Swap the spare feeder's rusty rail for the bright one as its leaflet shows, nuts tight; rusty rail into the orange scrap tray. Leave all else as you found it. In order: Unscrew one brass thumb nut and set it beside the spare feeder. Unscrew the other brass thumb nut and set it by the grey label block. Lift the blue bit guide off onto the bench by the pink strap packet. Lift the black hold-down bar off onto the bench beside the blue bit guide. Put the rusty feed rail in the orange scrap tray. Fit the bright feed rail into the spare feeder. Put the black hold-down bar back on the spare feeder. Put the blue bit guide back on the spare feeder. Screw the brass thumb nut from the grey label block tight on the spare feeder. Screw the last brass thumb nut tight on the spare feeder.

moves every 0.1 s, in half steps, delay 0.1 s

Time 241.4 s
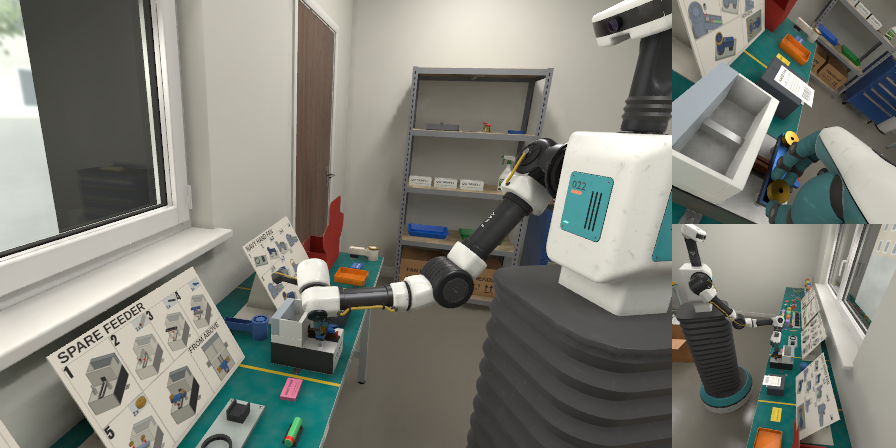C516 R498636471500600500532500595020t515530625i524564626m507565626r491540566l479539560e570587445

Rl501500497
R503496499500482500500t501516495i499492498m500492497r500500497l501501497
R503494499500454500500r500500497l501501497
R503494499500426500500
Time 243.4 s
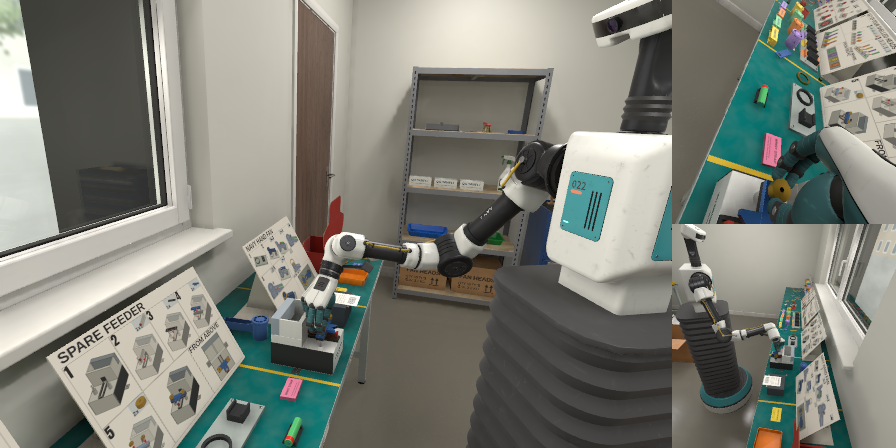C516 R498636472499600502460501408016t515533623i523564625m505564625r490543556l478542551e587587489

R498496496498394496500
R499492497498414499500
R500490496498454499500
R502490497
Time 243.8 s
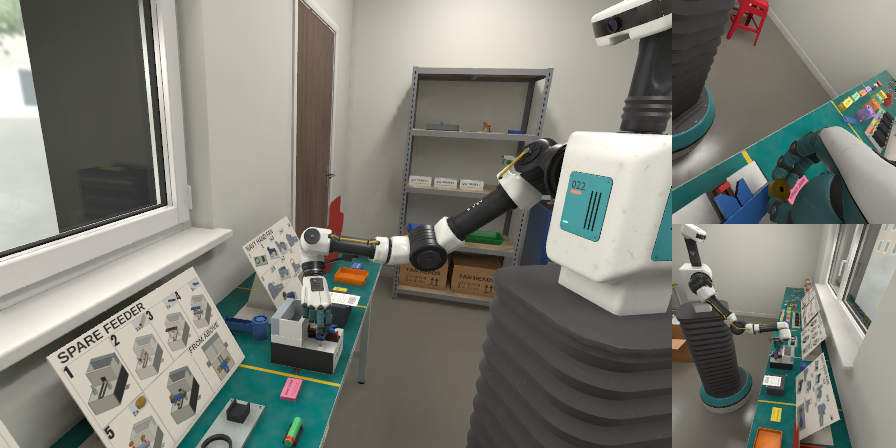C516 R498636472499600500525500403016t515533623i524564625m505563625r490543556l478542551e566578478

R502488497
hold
R502494497501500498500t500515495i499492498m501491496
Rt500514496
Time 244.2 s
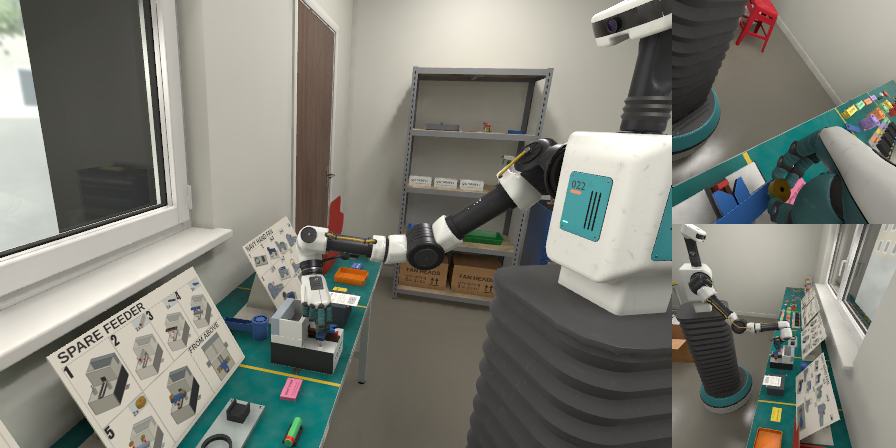C516 R498635471499600500528500404016t514533623i524564625m505564625r490543556l478542551e564577477

hold
Rt501515495m499492496
hold
hold
